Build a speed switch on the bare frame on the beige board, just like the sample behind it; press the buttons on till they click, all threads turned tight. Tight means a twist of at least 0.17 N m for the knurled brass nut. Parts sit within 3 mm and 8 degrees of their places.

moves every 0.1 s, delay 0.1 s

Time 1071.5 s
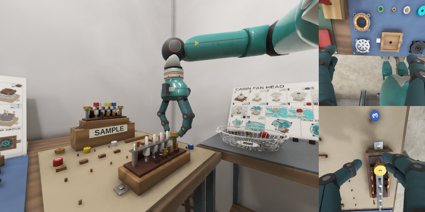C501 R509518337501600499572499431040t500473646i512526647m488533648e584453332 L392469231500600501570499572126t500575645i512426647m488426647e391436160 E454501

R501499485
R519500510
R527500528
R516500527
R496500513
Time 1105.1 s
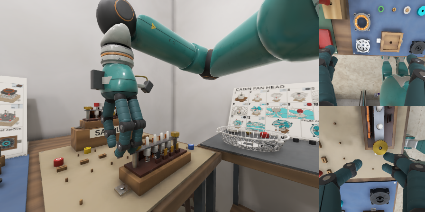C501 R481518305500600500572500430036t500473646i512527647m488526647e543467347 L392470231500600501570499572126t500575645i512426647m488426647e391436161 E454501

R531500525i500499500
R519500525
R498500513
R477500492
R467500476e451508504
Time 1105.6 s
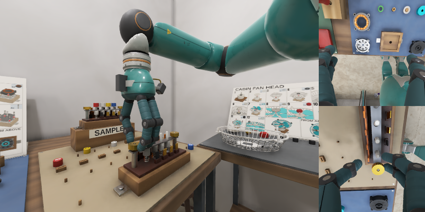C501 R485518312500600500572500430039t500473646i512526647m488531648e551466346 L392469231500600501570499572126t500575645i512426647m488426647e391436161 E454501

R479500475m500493499
R499499486i500492498m500498499
R521500507
R531500524i500499500
R519500524
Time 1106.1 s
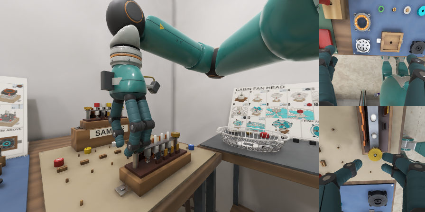C501 R486518309500600500572500430035t500473646i512526646m488526646e547466347 L392470231500600501570499572126t500575645i512426647m488426647e391436160 E454501

R498500514
R477500492
R467500476m500497500
R479500475m500493500
R499500486i500492499m500498500
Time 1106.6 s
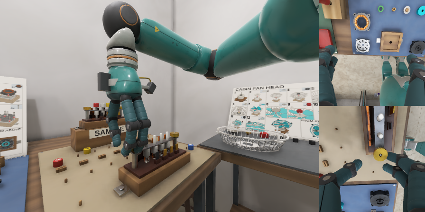C501 R480518307500600500572500431039t500473646i512531647m488527647e545467347 L392470231500600501570499572126t500575645i512426647m488426647e391436160 E454501

R521500507
R532500523
R524500519
R508500507
hold
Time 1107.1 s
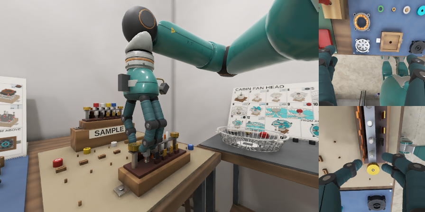C501 R490518312500600500572500430035t500473646i512526647m488526647e556465345 L392470231500600501570499572126t500575645i512426647m488426647e391436160 E454501

hold
R496500506e498497500
R489500507
R476500492
R468500476
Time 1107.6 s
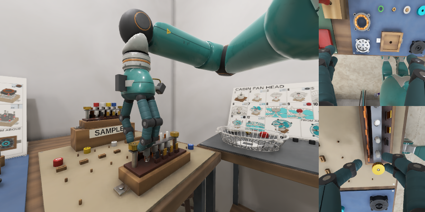C501 R487518313501600500572499430038t500473646i512526647m488532647e554464346 L392469231500600501570499572126t500575645i512426647m488426647e391436161 E454501

R479500475m500493499
R498499486m500498500
R522500507
R532500524
R519500525
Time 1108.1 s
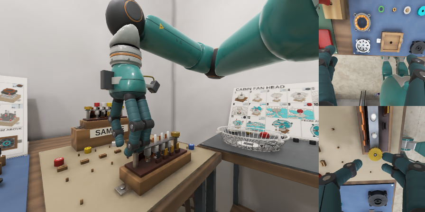C501 R486518309500600500572500430036t500473646i512526647m488526647e546466347 L392469231500600501570499572126t500575645i512426647m488426647e391436161 E454501

R497500514
R477500492
R468500476m500496499
R479500475m500493499
R498500486e491498500
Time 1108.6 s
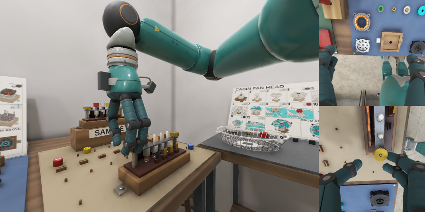C501 R480518306500600500572500431037t500473646i512529647m488527647e542468347 L392469231500600501570499572126t500575645i512426647m488426647e391436161 E454501

R521500506m500499500e526491498
R532500524e548488495
R519500525
R497500514
R477500492
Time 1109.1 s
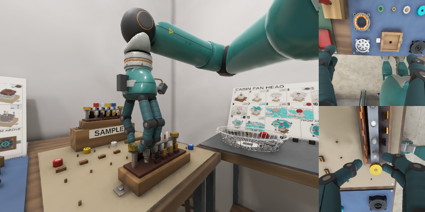C501 R488518313500600500572500430036t500473646i512526647m488527647e555465345 L392469231500600501570499572126t500575645i512426647m488426647e390436160 E454501

R468500476
R479500475m500493499
R498500486m500498499
R521500507
R531500524
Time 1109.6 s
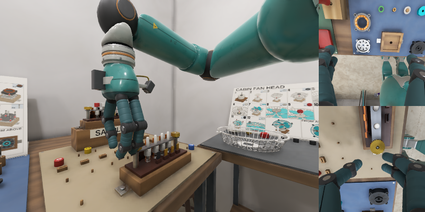C501 R484518307500600500572500430035t500473646i512526647m488525646e547467347 L392470231500600501570499572126t500575645i512426647m488426647e391436161 E454501

R519500524
R498500513
R477500493e473505504
R467500476m500497500e451508504
R479500475m500493500
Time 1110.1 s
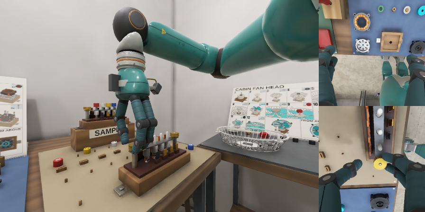C501 R484518311501600500572499431040t500473646i512532648m488529647e551466346 L392470231500600501570499572126t500575645i512426647m488426647e391436160 E454501

R498499486m500498500
R521500507i500497499
R532500524
R519500524
R497500513
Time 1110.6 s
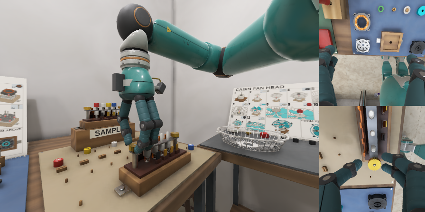C501 R489518313500600500572500430035t500473646i512526646m488526647e555465345 L392470231500600501570499572126t500575645i512426647m488426647e391436160 E454501

R477500493
R467500476
R479500475m500493499
R498499486m500497500
R521500507m500499500
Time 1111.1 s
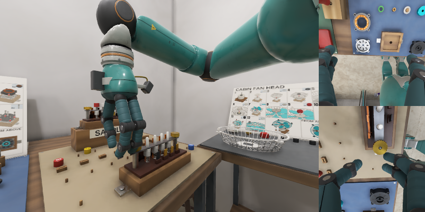C501 R480518306501600500572500430036t500473646i512527647m488526647e542469347 L392470231500600501570499572126t500575645i512426647m488426647e391436160 E454501

R531500524i500499500e550486496
R519500524
R497500513
R477500492
R467500476
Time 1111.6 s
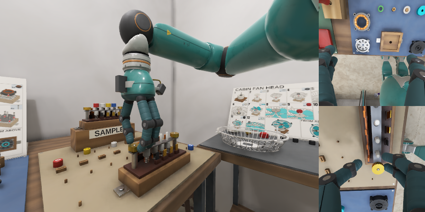C501 R487519313500600500572499430038t500473646i512526646m488532647e554465346 L392470231500600501570499572126t500575645i512426647m488426647e391436160 E454501

R479500475m500493499
R499500486i500491499m500498500
R521500507
R532500523i500499500
R524500520
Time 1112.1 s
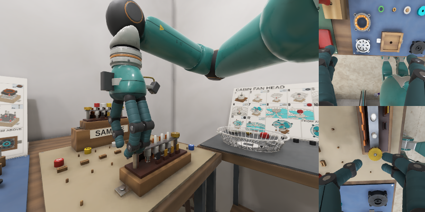C501 R488519310500600500572500430035t500473646i512525647m488526647e552466346 L392470231500600501570499572126t500575645i512426647m488426647e391436160 E454501

hold
hold
hold
R496500505
R489500507
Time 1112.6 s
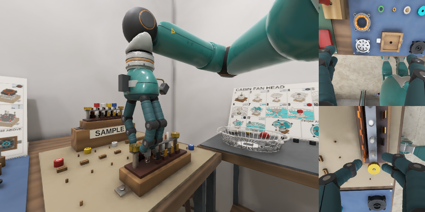C501 R489519313500600500572500430035t500473646i512526647m488526647e556466345 L392470231500600501570499572126t500575645i512426647m488426647e391436160 E454501

R477500492
R468500476m500496499e453508504
R479500475m500493498
R498499486i500492498m500498499
R522500507i500496499
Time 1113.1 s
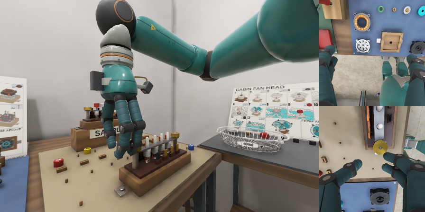C501 R481519305501600500572500430036t500473646i512527647m488526646e542468347 L392470231500600501570499572126t500575645i512426647m488426647e391436160 E454501

R532500523i500499500
R521500516
R503500501500497500500
R494500495500485500500
R495500496500473500500
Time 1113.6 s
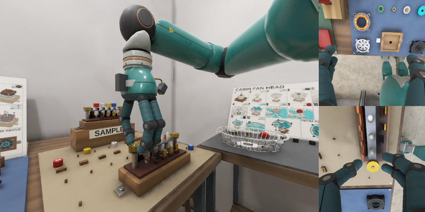C501 R488519310500600500575500434036t500473646i512526647m488526646e554466346 L392470231500600501570499572126t500575645i512426647m488426647e391436160 E454501

R498500497501467500500
R498500497501467500500
R498500498500479500500
hold
hold
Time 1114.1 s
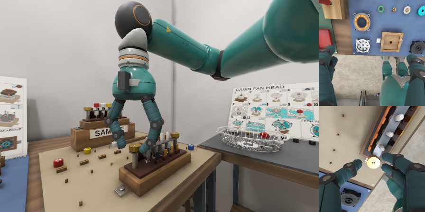C501 R487519309500600500597500476036t500473646i512526647m488526646e551468346 L392470231500600501570499572126t500575645i512426647m488426647e391436160 E454501

hold
Rt500505500i500495500m500496500
hold
Rt500505500i500495500
Rt500505500i500495500m500496500
Rt500505500i500495500m500496500
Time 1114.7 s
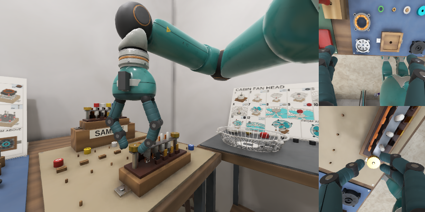C501 R487519309500600500597500475026t500478645i512521647m488522646e551468346 L392470231500600501570499572126t500575645i512426647m488426647e391436160 E454501

Rt500505500i500495500m500496500
Rt500505500i500495500m500496500
Rt500505500i500499500m500496501
Rt500500499
Rt500508496i500493497m500495498
Rt500516493i500486495m500489495
Ri500486495
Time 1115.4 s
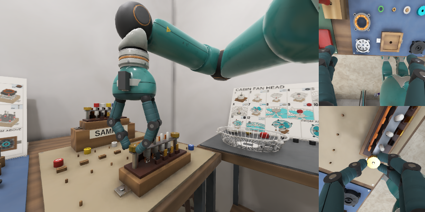C501 R487519309500600500597500475016t500484645i512517647m488517647e551468346 L392470231500600501570499572126t500575645i512426647m488426647e391436160 E454501

R501500500500504500500
R501500500500511499500
R501500500500517499500
R501500500500519500500t500517492i500486495m500489496
R501500500500519500500t500519491i500485494m500487495e503494500
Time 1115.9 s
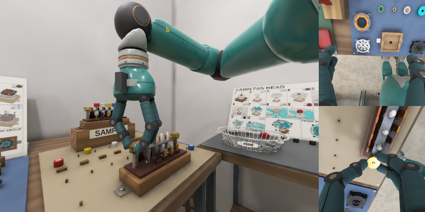C501 R487519309500600500589500455014t500485645i512515646m488516646e551468346 L392470231500600501570499572126t500575645i512426647m488426647e391436160 E454501

R501500499500519500500t500521490i500484494m500485494
R500500499500519500500i500486494
R500499499499519500500
R500499498499517501500i500487495
R500500498500512501500
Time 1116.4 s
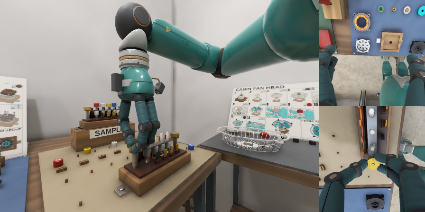C501 R488519309501600500572499430013t500485645i512513646m488516646e551466346 L392470231500600501570499572126t500575645i512426647m488426647e391436160 E454501

R500500498500508500500
R499499498500507500500
R499499498499507500500
R499500498499507500500
R499500498500507501500
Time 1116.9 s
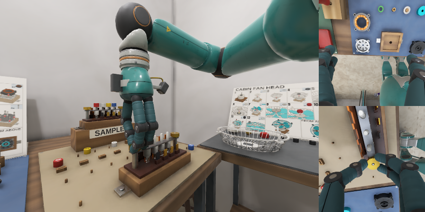C501 R488519309501600500561499421013t500485645i512513646m488517646e552466346 L392470231500600501570499572126t500575645i512426647m488426647e391436160 E454501

R499499498500506501500
R499499498500506500500
R499500498500507500500
R499500498500507501500
R499499498499507501500
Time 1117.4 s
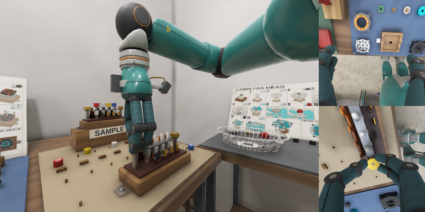C501 R488519309501600501551500414013t500485645i512513646m488517646e552466346 L392470231500600501570499572126t500575645i512426647m488426647e391436160 E454501

R499499498499507500500
R499500498500507500500
R500500499500499500500i500489495m500484493
hold
hold
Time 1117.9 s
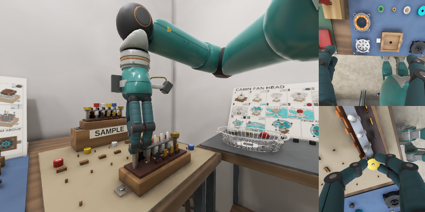C501 R488519310501600500547500412013t500485645i512513646m488517646e552466346 L392470231500600501570499572126t500575645i512426647m488426647e391436160 E454501

hold
hold
R500500499500493500500t500519492i500491497m500486495
R500500499500486500500t500508497i500496499m500494498
R500500499500489500500t500499500i500501500m500501500
R500498499500495500500t500498500i500502500m500502500
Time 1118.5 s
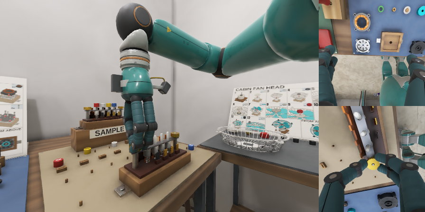C501 R488519310501600500557500418014t500484645i512514646m488517646e552466346 L392470231500600501570499572126t500575645i512426647m488426647e391436160 E454501

R500492500500497500500t500497500i500503500m500503500
R497484501500495500500t500498500i500503500m500504500
R486482504500484500500t500497500i500503500m500503500
R473486507500472500500i500504500m500501500
R464495510500464500500
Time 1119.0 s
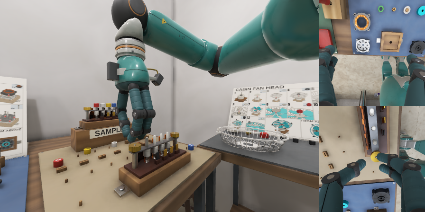C501 R482512311501600500576499435023t500479646i512518646m488521646e546466346 L392470231500600501570499572126t500575645i512426647m488426647e391436160 E454501

R461504511500462500500t500499500m500499501
R460509512500462500500m500500501
R460509512500462500500i500501501e468509497
R460510511500461501500i500501500
R460510511501461501500
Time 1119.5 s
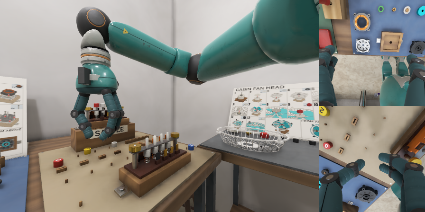C501 R461516317501600499600499501026t500478646i512521647m488521647e528472345 L392470231500600501570499572126t500575645i512426647m488426647e391436160 E454501

R460511511501462501500
R460510512500462501500
R460510511500462501500
R463510510500463501500
R471510508500471501500
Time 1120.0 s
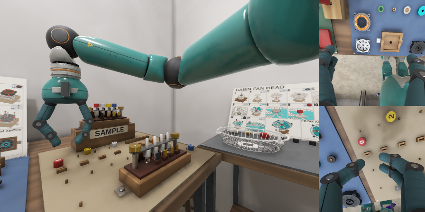C501 R439522324501600500576499565026t500478646i512521646m488521647e510475340 L392470231500600501570499572126t500575645i512426647m488426647e391436160 E454501

R480509506500482501500
R490506503501491501500
R497502501
hold
hold
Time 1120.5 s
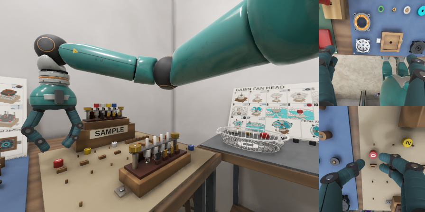C501 R434524325501600500563499578026t500478646i512521646m488521647e506476338 L392470231500600501570499572126t500575645i512426647m488426647e391436160 E454501

R501507500500500501500i500499500m500499500
R502514500
R502520500
R501521500
R500518500
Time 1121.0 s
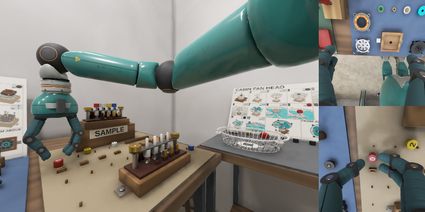C501 R435530325500600500563500578025t500478646i512520646m488520647e507479338 L392470231500600501570499572126t500575645i512426647m488426647e391436160 E454501

R500512500
R500506500
hold
hold
Rt500505500i500497501m500495500
Ri500496500
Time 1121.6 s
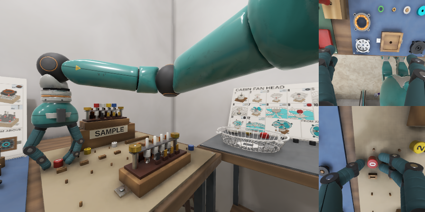C501 R435535325500600500563500578024t500479646i512520646m488520647e508482338 L392470231500600501570499572126t500575645i512426647m488426647e391436160 E454501

Rt500505500i500495500m500494500
Rt500505500i500494500m500494500
Rt500505500i500495500m500494500
Rt500501500i500495500
Rt500505498i500497498m500496498
Rt500513494i500491496m500491495
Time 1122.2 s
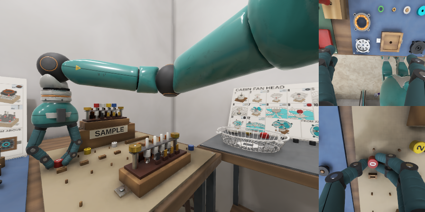C501 R435535325500600500563500578012t500484646i512514647m488513648e508482338 L392470231500600501570499572126t500575645i512426647m488426647e391436160 E454501

R500499500t500519491i500488495m500487494
R501492500499501500500t500517492m500488495
R504484499500505501500t500517492i500488495m500487495
R517476497500517500500t500517492i500487494m500486494
R531473495500528500500
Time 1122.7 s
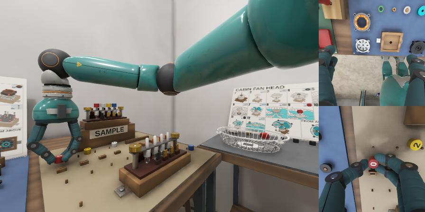C501 R435531325499600500565501576009t500487645i512513646m488512646e509480339 L392470231500600501570499572126t500575645i512426647m488426647e391436160 E454501

R543476493500535500500
R550482492499538500500m500485494
R553485491499538499500
R553485491499538499500
R553486491499538499500e545483505
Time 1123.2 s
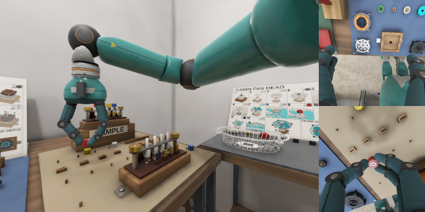C501 R458520321499600500597501523009t500487645i512513646m488512646e528475345 L392470231500600501570499572126t500575645i512426647m488426647e391436160 E454501

R553486491499538499500
R553486491499538499500
R550488491499536499500
R539493493499527499500
R526498495499517500500
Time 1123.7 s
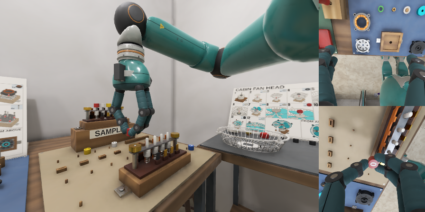C501 R488512316499600501587501451009t500487645i512513646m488512646e557464345 L392470231500600501570499572126t500575645i512426647m488426647e391436160 E454501

R512500498500509500500
R504501499500503499500
hold
hold
hold
